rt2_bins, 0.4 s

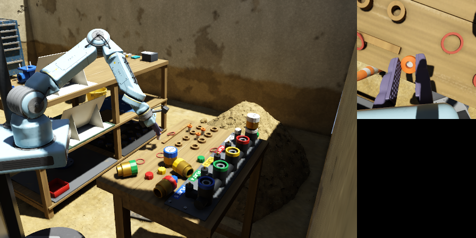R 575 -52 81, 52 -13 -85, -25 -97 0, 22. Base. Camera 341 -1201 674, 25 88 -41, 97 -26 3

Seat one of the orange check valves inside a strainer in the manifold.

0 152 67 155 128 128 123 183 128 128 128
